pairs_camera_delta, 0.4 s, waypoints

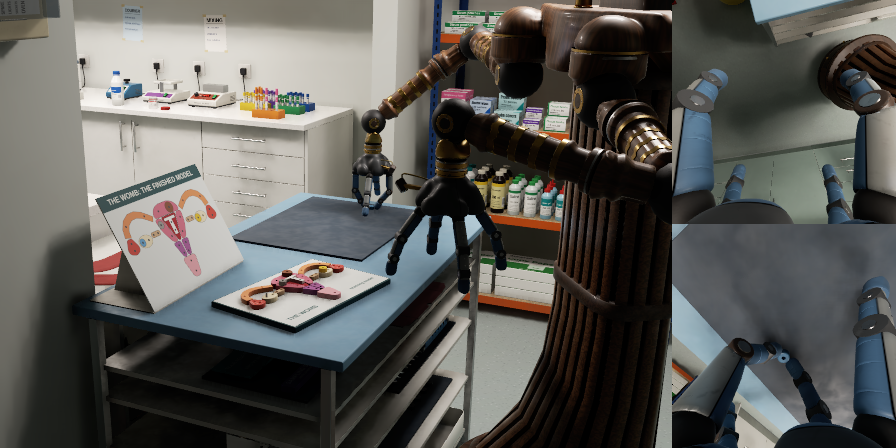R 121 -67 2843, -1 96 28, -98 -7 19, 15, tips 0 -18 179, 133 0 168, 0 17 179, -135 0 166. L 215 79 1627, -1 96 28, -16 -28 95, 195, tips 0 110 179, 110 0 179, 0 -110 179, -110 0 179. Base. Camera 774, 1 -96 -29

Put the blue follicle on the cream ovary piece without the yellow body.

R: position x=-2 y=-23 z=-14 rotation rx=-0.1 ry=+0.5 rz=+0.1 grip=-15 thumb thumb_x=+0 thumb_y=+4 thumb_z=-2 index index_x=+2 index_y=+0 index_z=-1 middle middle_x=+0 middle_y=-6 middle_z=-3 ring ring_x=+10 ring_y=+0 ring_z=+6 | L: position x=+0 y=+0 z=+0 | base forward=+0 left=+0 turn_left=+0.0
